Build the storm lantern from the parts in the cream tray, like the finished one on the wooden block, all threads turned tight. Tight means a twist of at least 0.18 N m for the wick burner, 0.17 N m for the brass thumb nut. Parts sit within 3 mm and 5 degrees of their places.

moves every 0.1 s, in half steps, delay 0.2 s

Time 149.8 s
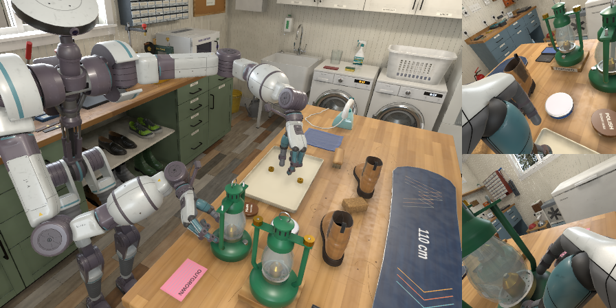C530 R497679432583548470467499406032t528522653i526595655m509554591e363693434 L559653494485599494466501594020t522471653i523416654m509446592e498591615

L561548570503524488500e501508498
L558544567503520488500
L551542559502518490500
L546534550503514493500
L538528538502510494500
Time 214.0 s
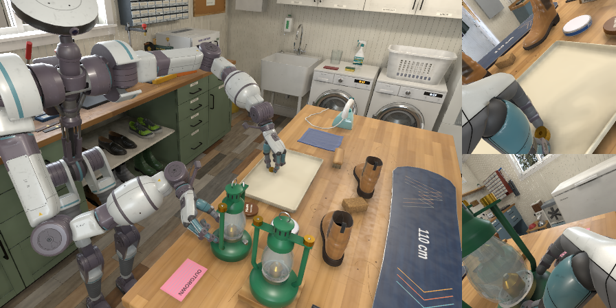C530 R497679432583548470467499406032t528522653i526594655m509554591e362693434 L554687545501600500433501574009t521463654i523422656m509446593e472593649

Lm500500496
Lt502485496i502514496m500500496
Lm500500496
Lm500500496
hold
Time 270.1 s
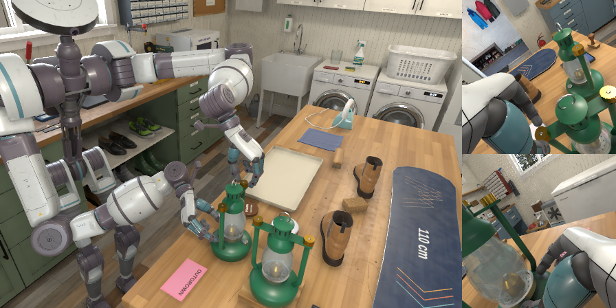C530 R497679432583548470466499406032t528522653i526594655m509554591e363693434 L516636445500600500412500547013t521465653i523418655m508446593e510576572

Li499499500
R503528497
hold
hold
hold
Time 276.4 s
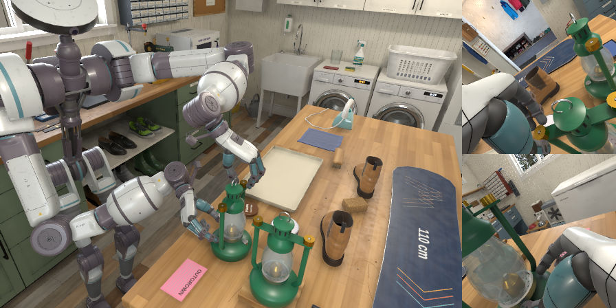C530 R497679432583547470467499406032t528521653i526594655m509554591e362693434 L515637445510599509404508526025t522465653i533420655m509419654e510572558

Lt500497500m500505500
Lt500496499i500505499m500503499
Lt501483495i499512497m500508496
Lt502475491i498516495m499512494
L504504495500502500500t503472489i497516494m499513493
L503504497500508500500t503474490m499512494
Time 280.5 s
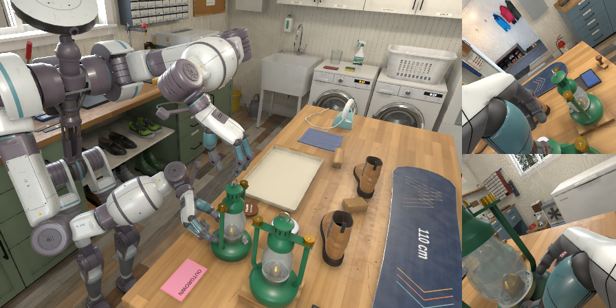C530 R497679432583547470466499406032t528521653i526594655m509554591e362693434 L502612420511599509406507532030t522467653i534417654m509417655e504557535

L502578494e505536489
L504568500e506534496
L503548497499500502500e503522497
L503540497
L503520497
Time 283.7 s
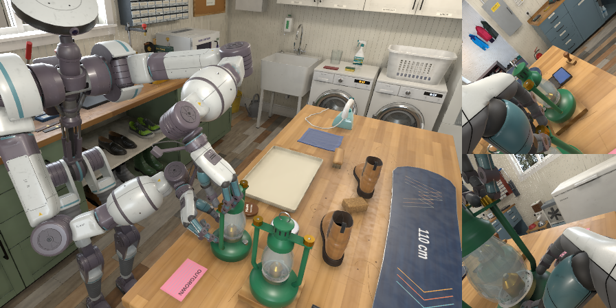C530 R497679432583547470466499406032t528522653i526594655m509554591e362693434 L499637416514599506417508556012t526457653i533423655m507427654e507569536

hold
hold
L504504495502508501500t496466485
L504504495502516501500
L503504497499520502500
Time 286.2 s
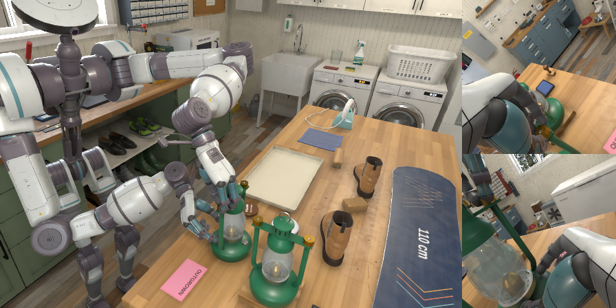C530 R497679432583548470466498406032t528522653i526595655m509554591e362693434 L499636416514599501436508576012t519458653i534422655m508427654e509571545

R502524496t492491499i494512499 L504500495t500500499m500499500
R494504498t494494499i493511499 L504478495t500502500i500497500m500497500
R487474501i495506500 L503452497t500507500i499493499m501491500e495472502
R467456510t496500500i498501500 L498422506499500502500t501511500i500491499m501488500e493458512
R448460519t501502501i501497501 L489414515497500507500t501512501i500490500m501488501e494462524
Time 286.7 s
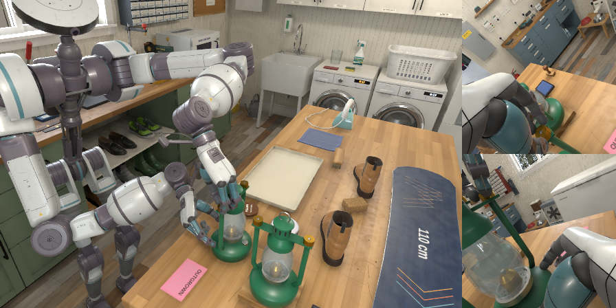C530 R497681433582549470467499406052t523508653i522607654m509554593e362694434 L500636416514599502436508577017t519460653i534420655m508426654e509570546

R440466522t503503500 L484422526491500516500t501512500i500490500m500489500e500480546
R445462522t503503500i502497500 L482440531485500524500i500494500e504500561
R450458520 L487456536483500530500t501504500i500498500m500496500e506512572
R453458517 L484466537482502531500i500501500e505518574
R454458515e495498491 L480472541482502531500
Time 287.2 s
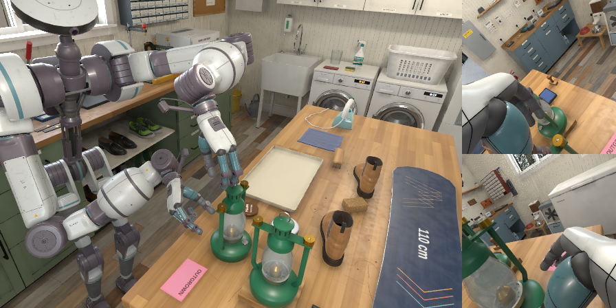C530 R485669437582550471467500406050t521510653i521606655m509554593e358694433 L496615420504600495436507576048t520476653i533406654m509409654e508563555

R456460516 L475478543482502531500
R464464513 L474480545483500530500
R473476512 L474490545486500527500
R487488505 L477492538489502521500
R495496502 L484496528491502516500
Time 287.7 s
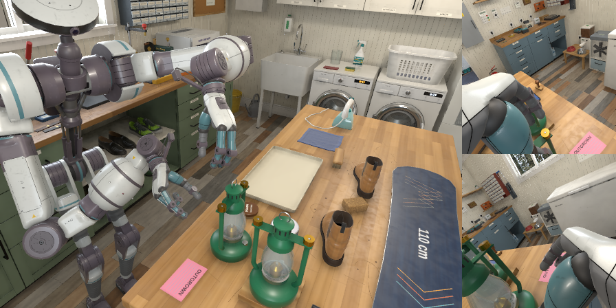C530 R473658441582550471467500406049t521510653i522606654m509554593e357694432 L490606430478595479436502577050t521477653i533407654m509407654e509569574

L490500513
hold
L498502499502500501500
hold
hold
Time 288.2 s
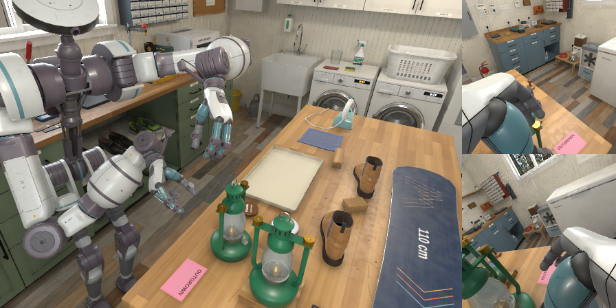C530 R471656442582550471466500406049t521510653i522606654m509554593e357694432 L485604436468591473436500577050t521477653i533407654m509407654e508573584

R502502501
hold
R502504501 L499500502
hold
hold
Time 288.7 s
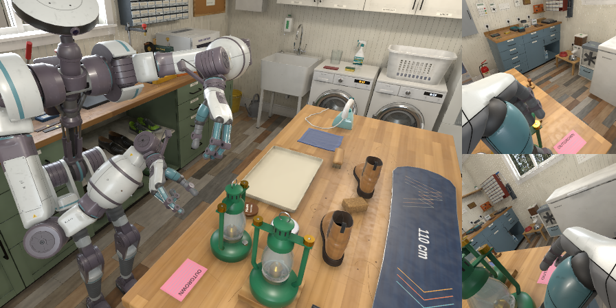C530 R471656442582550471466500406049t521510653i522606654m509554593e357694433 L485605436467591473436500577050t521477653i533407654m509407654e508573583

hold
hold
hold
hold
hold
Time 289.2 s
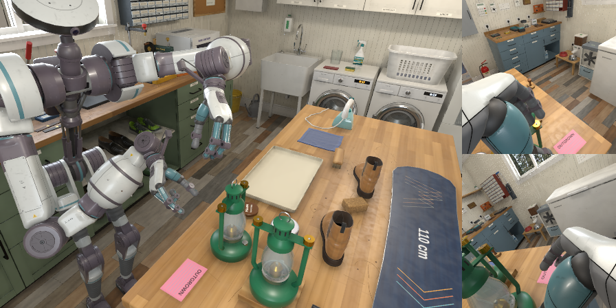C530 R471657442582550471466500406049t521510653i522606654m509554593e357694433 L485604436467591473436500577050t521477653i533407654m509407654e508572584

hold
hold
hold
hold
hold
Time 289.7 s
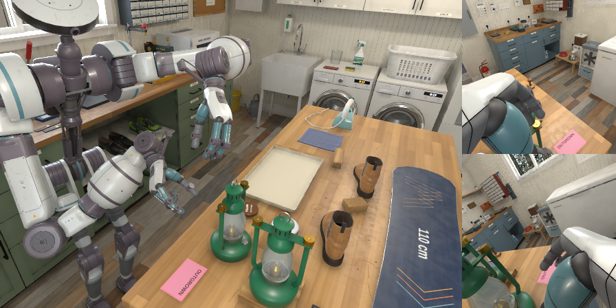C530 R471657442582550471466500406049t521510653i522606654m509554593e357694433 L485604436467591473436500577050t521477653i533407654m509407654e508572584

done
